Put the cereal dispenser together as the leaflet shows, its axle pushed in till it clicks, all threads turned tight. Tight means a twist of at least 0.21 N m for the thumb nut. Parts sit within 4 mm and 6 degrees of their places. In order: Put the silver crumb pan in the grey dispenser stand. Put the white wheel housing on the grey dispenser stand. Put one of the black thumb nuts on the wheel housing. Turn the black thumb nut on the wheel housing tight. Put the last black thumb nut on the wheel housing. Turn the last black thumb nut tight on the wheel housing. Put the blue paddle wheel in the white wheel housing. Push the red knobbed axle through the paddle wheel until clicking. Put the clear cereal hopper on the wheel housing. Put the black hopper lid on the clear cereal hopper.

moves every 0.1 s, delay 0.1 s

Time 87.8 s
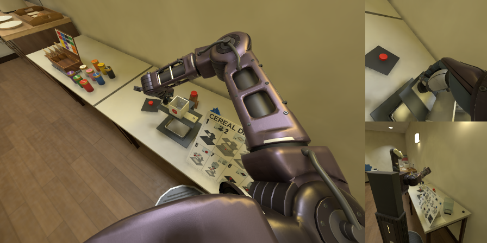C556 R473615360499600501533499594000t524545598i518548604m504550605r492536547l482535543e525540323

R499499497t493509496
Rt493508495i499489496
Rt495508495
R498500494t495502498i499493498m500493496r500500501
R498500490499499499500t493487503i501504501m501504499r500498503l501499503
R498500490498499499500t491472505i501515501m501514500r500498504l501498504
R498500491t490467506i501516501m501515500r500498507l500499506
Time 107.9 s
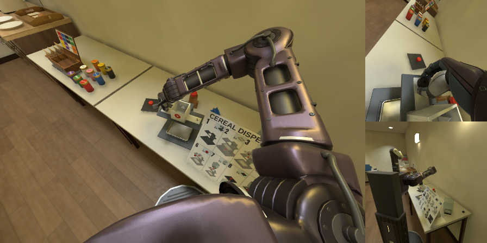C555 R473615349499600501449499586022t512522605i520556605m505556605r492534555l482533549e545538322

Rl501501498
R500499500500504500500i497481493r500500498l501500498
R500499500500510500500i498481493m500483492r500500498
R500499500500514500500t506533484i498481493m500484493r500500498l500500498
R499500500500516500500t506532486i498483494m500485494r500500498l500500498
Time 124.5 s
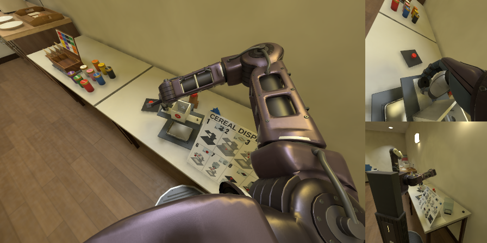C555 R474615349500600500474500597018t506524603i522554605m505554604r492535548l482535543e544545324

R500499499500520500500t517525490i496488496m500490496e482498502
R498499499500520500500t515524491m500493497r500501499e481494501
R497499499500519500500t516523491i496486495m500494497e478490500
R495499498500519500500m500497499e476488499
R495499499500516500500e479490499
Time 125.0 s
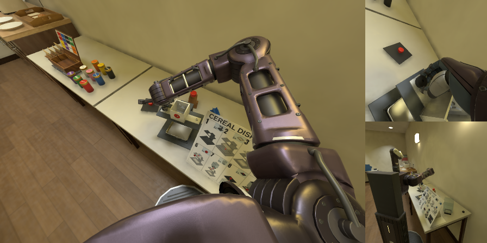C555 R474615349500600500508500600015t507525603i520555605m505550603r492536547l482535542e533541324

R495499499500509500500
hold
R495499499500501500500
hold
R498500499500500500500
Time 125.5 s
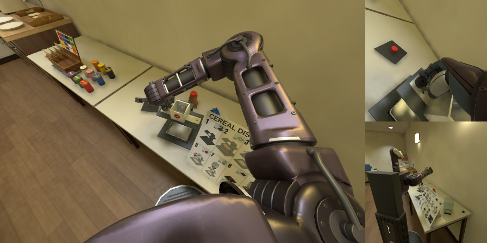C555 R474615349500600500517500599014t506526603i520555605m505550603r492536547l482535542e530540324

hold
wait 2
Rt516520492i498485495m499500500
hold
R494499500t509511497i499492498m500501500
R493499500500500500500t501501500i500499500m501500500e493495499
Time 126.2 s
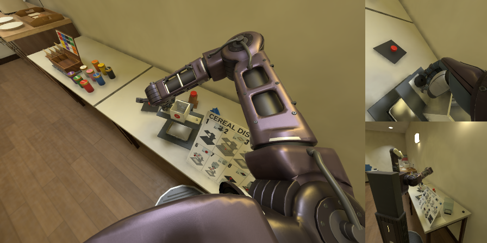C555 R475615349500600501517499599013t509527603i519555605m504548603r492536547l482535542e531540324

R492499500t500498500i500502500m501502500e493494499
Rt501497500i500504500m500504500e495494499
R494499499499496500500t504491500i500509500m500511501r500500501l500500501e499494499
R496499498499490500500t508490501i500509500m500514502r500499503l500499503e503494499
R496499498499483500500t510490501i500505500m501514502r500498506l501498505
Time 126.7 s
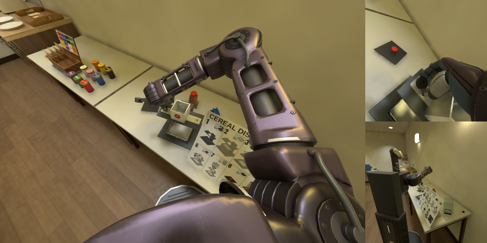C555 R474615350500600500514500599027t506519603i520561605m505556603r492536547l481535543e530537323

R498500498500475500500t505495501m500507501r500499504l500499503
R499500499500471500500t501500501m500501501l501498503
R498500498500469500500r500500502l501499502
R497499498500472500500l501499502
R497499498500478500500t500501500
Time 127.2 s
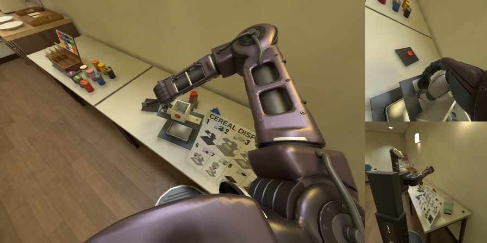C555 R473615349500600500469500595038t513514605i520564605m505565605r492534553l482532548e539537323

R498499499500486500500r500500502l500500501
R499500499500494500500l500500501
hold
Rr500500501
hold
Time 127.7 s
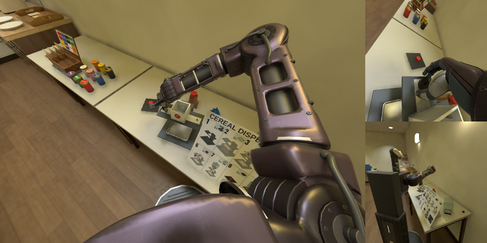C555 R472615349501600500453500588037t513515605i520564605m505564606r492534555l482532550e542537323

R500499499t500505500i500495500m500495500
R501499499t500512500i500488500m500488500
R502500499500500501500t500509500i500491500m500491500
R502500499t501509498i500497499m500496498r500500499
R501500500500499500500t502520493i499495498m500493496r500500498l500501499
Rt503532486i498487495m500486493l501500498
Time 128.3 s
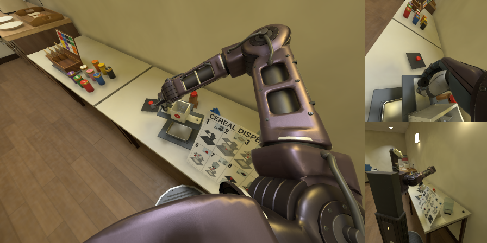C555 R473615349500600500452500588022t514522604i520556605m505557605r492534555l482532549e543537323

R500499501500501500500t502533484i498485494m499485493r500500498
Rt502534484i498483494m499482492r500500498l501500498
Ri498483494m499481492r500500498l500500498
R500499501501506500500r500500498l500500498
R500499501501514500500t502534483m500482492r500500498l500500498
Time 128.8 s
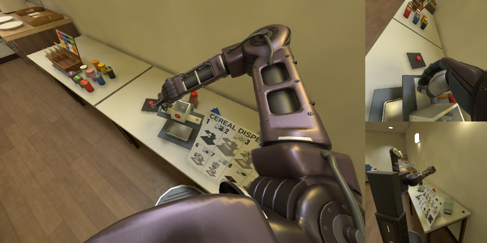C555 R473615349499600500455500589019t514523604i520554604m505556605r492534552l483533546e543537323

R500499501500518500500
R500499501500519500500t503534484i498486495m500483492r500500498l500501498
R501499501500520499500t504533484r499500498e486499501
R502499501500520499500t506532486i498488496m499483493
R502499501501519500500t507530487i497490496m498483493r500501498l500501499
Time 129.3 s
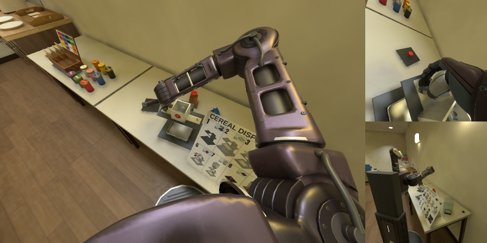C555 R473615349500600499486501599019t509524604i521553604m507557605r492534549l482534544e537538323

R502499501501519500500t508528488i497491497m497484493
R502499501500520499500t510526490r500501499e483500500
R502499501500520499500t512525490i498492497r500501499l500501499e482496499
R502499501500514500500m499485493
Rt514525490m500486494
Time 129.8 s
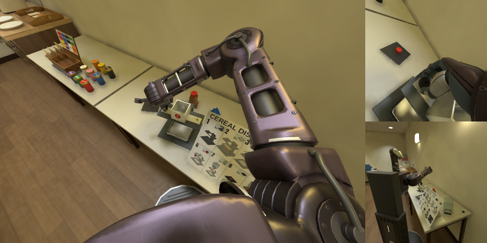C555 R473615349499600500515500599018t506524604i521552604m505557605r492535547l482535543e530538323

R502499500t515527489i497491497m500485494r499501500
Rt516530487i497490496m500484493
hold
R500500499500500500500t516530487i497489496
Rt517530487m498483493
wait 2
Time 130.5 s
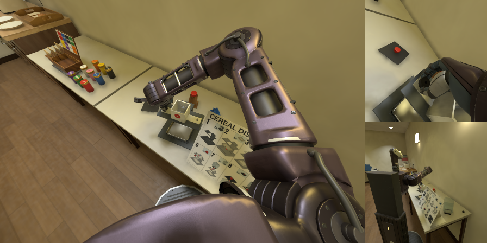C555 R473615349499600499515501599019t508523604i521553604m505557605r491536547l482535542e530538323

R500500499500500500500t517531486
hold
hold
hold
Rt504525488i497488495m501483492
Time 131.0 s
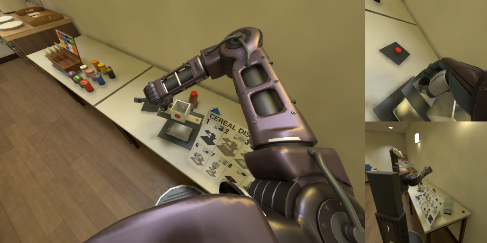C556 R473615349499600500514501599008t524533601i520551604m504556605r491536547l482535542e530538323

Rt491511496i498490497m501485494
Rt491505499i499490497
hold
R501499494500501499500t494502500i499491497m499488495l500500501
R502499495500503499500t492490505i500500499m500497498r500500501l501499503e495496499
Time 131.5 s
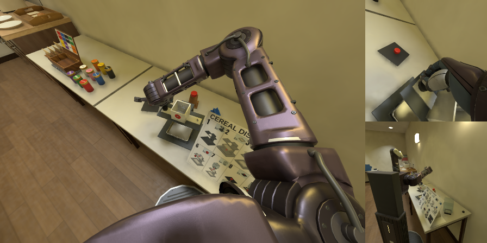C556 R473615349499600500515500599000t525547596i519549604m505552605r491536547l482535542e530538322

Rt491474508i501510501m500507500r501498505l501498506e495495499
R502499495t490467508i501515501m501512500r501498507l500499504
R502499495500496500500t489462508m500512500
R503502495500488499500t487459507m500507501r500499504l500500501
R504504496500478499500t485460504i500502500l501499503
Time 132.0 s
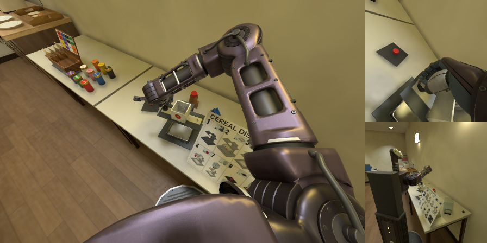C556 R473614350499600501513500599021t524530601i520563605m505564605r492534554l482534547e531537323

R502501499500467500500t487481500
R500499500500460500500t497504500l500500501
R499499499500459500500t501512501l500500501e534505498
R499499499501463500500t504512501
R500499499501471500500e520506498
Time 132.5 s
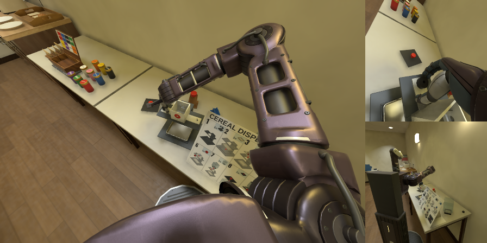C555 R474615349500600500454500589042t511510605i520564605m505565605r492533555l482533550e544538322

R499499499501481500500t501503500
R499500499500490500500
hold
hold
R500499499
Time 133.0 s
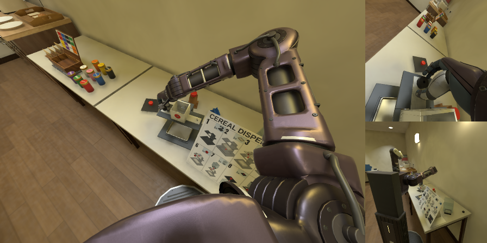C555 R474615349500600501434499575038t512514605i520564605m505565605r492533555l482533550e547538322

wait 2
Rt500511500i500490500m500489500
R498500498t500512500i500488500m500488500
R498501498499500500500t500507500i500494500m500494500
R498500498499499500500t501510497i499497499m500496498r500500499l500500499
Rt503524491i499491496m500491495r500500498l500500498
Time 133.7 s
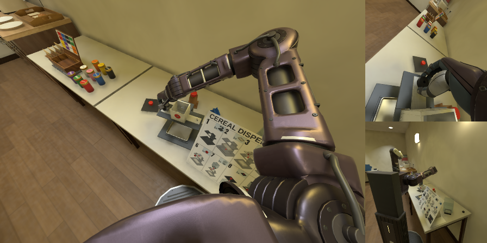C555 R473615349500600500434500575023t512520605i520556606m505556606r492533555l482533550e547538322

R498500498500500499500t505535483i498483494m499485492r500500497
R498500499500501500500t505535483i498483494m499485493l501500498
R498499499t505535483i497482494m500483493r500500498l501500498
R498499499501503500500r500500498
R498499500501509500500r500500498l500500498
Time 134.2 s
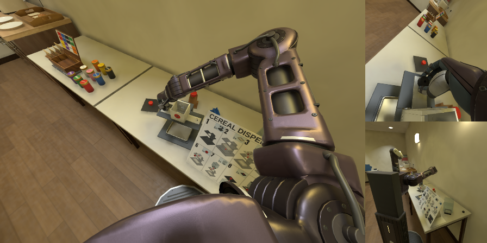C555 R473615349500600500435500576019t512524604i520556605m505555605r492533552l483533547e547538322

R498499499500515500500r500500498l500500498
R498499499500518500500t505533484i498483494m498484493r500500498
R498500499500518500500t507531486i498485494m498485493r500500498l500500498
R499499500500518500500t509529487i498486495r500501498
R500499500500518500500t511528489i498488496m499486494l500501498
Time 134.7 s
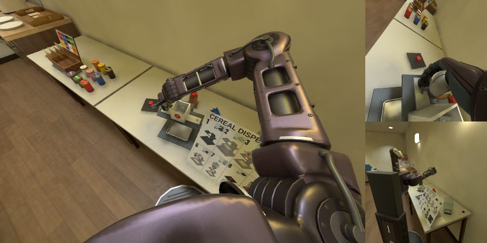C555 R473615349500600500457500590019t507523604i520554605m506556605r492533549l482533545e544541323

R500499500500519500500t512527489i498489496
R500499499500519499500m498487494r499501499
R500499499500519499500t514526490l500501499e484499501
R498499499500518500500t515526490
R498499499500518500500t515527490i497488496r500501499
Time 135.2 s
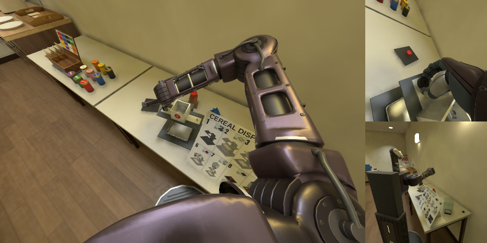C555 R474615349500600500488500599017t506524603i521554605m504554604r491535548l482534543e537541324

R498499499500518500500t516528488i497487495l500501500e482495500
R498499499500519500500t518528488r500501499e478489499
R498499499500516499500e480488498
Rt520526489i497486495m500492497
hold
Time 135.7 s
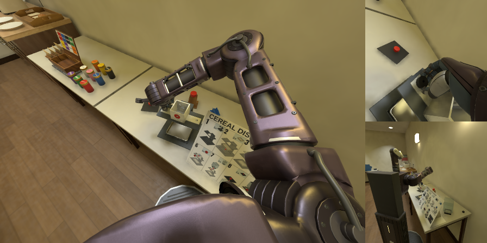C555 R474616349500600500516500599014t505526603i521555605m504551603r492536547l482535543e529539323

Rt520525489i496485495m500494498
hold
R498500499t519523490m501496498
Ri498485495
hold
hold
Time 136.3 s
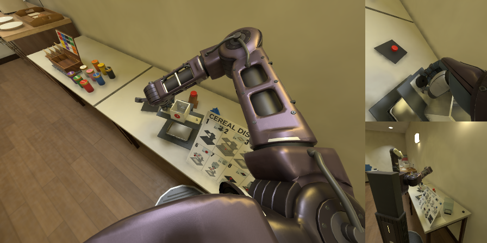C555 R475615349501600500517500599014t507526603i521555605m505550603r492536547l482535543e529538323

R495499499500501500500t513521492i497486495
R493499499t508509498i498494498m500498499e494496499
Rt500499500i500501500m500501500e495495499
R494498499500498501500t501497500i500503500m500502500
R494499499500493501500t502496500i500505500m500504500
R495499499500486501500t505489501i500510500m500510501r500499502l500500501
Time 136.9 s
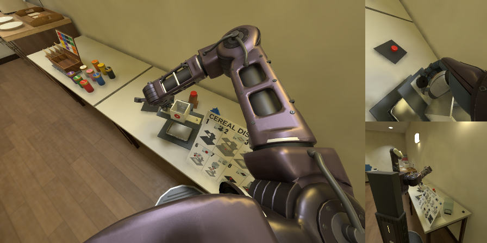C555 R474615349500600500516500599019t504524603i521557605m505553604r492536547l482535543e529537323

R496499499500477500500t509489501i500506500m500512501r500498505l500498504
R498499499500471500500t509491501m501511501r500499504l500499503e519494499
R499499498500469500500t504498500m500504500r500498503l501498504
R499498498500470501500t501501500r500500504l500500503e523502499
R498499498500476501500m500498500l500500501
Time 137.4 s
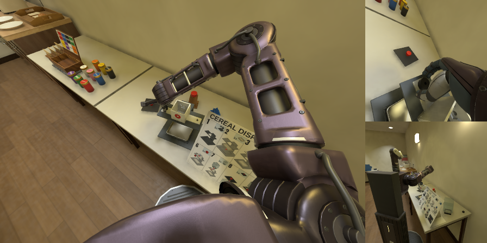C555 R473615349500600500472500596040t513513604i521564605m505566605r492534551l482533547e539536323

R498499499500483501500l500500501e516504499
R498500499500491500500t500501501r500500502l500500501
R499500499
R499499499500499500500i499500500
Rl501500501
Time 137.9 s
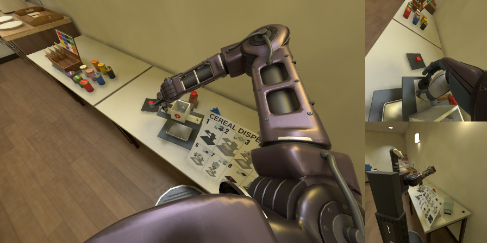C555 R472615349499600500453500588037t513514605i521564605m505564605r492534555l481534549e542537323

Rl501499501
R501500499500501500500t500512499i500489500m500489500
R503501499501502499500
R503501499501501499500t500511500i500489500m500489500
R502500500500499500500t500507498i500501499m500500499r500500499
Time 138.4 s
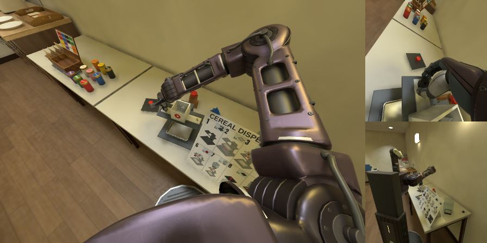C555 R473615349500600500453500588023t513521605i520556605m505557605r492534556l482533550e543537323

R501500500500499500500t501520493i499496498m499494496r500500498l500500498
R501500500500501500500t503533485i498489495m499488493
Rt502533484i498486495m499486493r500500497l501500498
Rt502534484i498482494m500482493l501501498
R500499502501503500500m500482492r500500498
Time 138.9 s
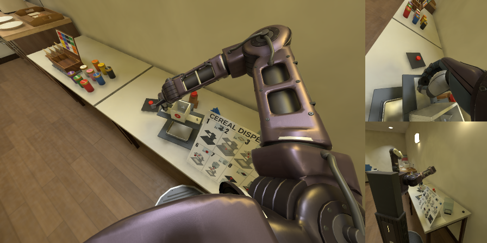C555 R474615349500600500453500588019t515525604i520556604m505557604r492534553l482533548e544537323

R500499502501510500500t501533484r500500498l500500498
R500499501500516499500t501534483i496485494r500500498l500500498
R500499501500519499500
R500500501500520500500i496486495r500500498l500500498
R502499501500520500500
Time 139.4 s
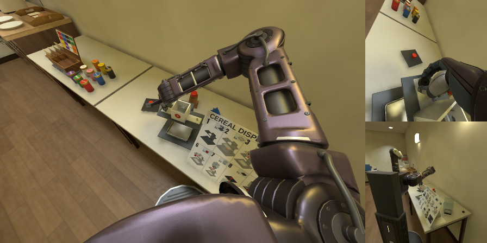C555 R473615349500600500473500596019t511524604i520554604m506557605r492533550l482533545e539539323

R502499501501520500500
R502500501501520500500t509534483r500501498l500501499e485501501
R503499501500520499500e483497500
R503499501500520499500e482494499
R504499501500516499500t514533485i498488496r500501499l500501499e484492498
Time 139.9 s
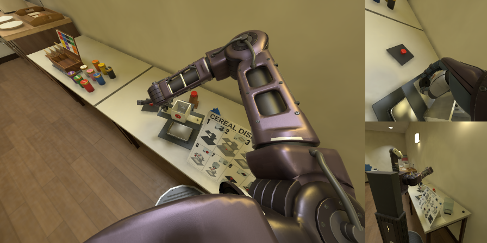C555 R473615349500600500506500600018t505524603i520552604m508558605r492534548l482534543e531539324

hold
Rt518532486i498491497
R504499500501502500500t518531486m497482492r499501500
Rt518529487i498491497m497483493
Rm497484493
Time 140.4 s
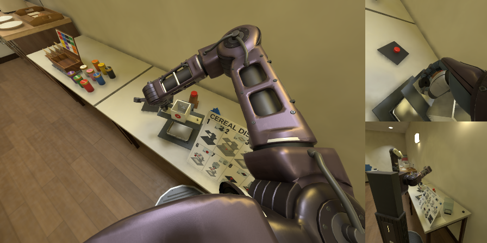C555 R473615349500600500516500599019t506524604i520553605m507557605r492535547l482535542e529537323

R500500499500500500500t518528488m498485494
Rm500486494
Rt517528487
hold
R499500499500500500500
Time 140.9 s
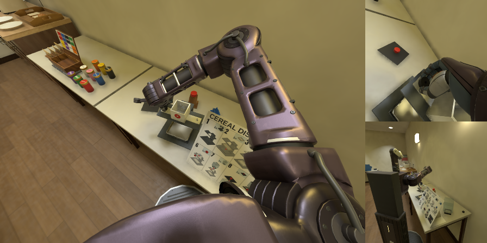C555 R473615349500600500515500599019t509523604i521553605m506557605r491536547l482535542e529537323

hold
Rt504523490i497490496m499484493
Rt491510496i499494497m499489496
Rt491504500i499492497m499488496
Rt491504500
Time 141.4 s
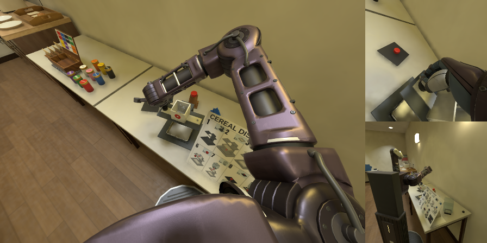C556 R473615349500600501514499599000t525546595i519550603m505553604r491536547l482535542e529537322

Ri499490497
Rt492505499m500486495
R501500495t494505498i499489496
R502500496499502499500t493497502i499495498m501492496r500500501l500500501
R503500496499503499500t492481507i500506501m501503499r500499505l501499503e496496499
R503500496t491469508i501513501m501511500l501498506e496495499
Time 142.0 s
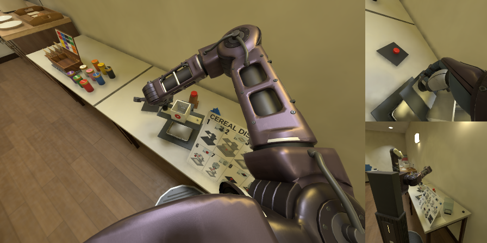C556 R473615349500600500517500599000t525546597i519551604m505553605r491535549l482535543e528537322

R503500496500500500500t490466508i501514501m501512500r500499507l500499504
R503501495500494500500t487461507
R503503495499487499500t484461504i500504500m500503500r500499503l500500501
R504505496499478499500t482463501l500500501
R501501499500472500500t492492499
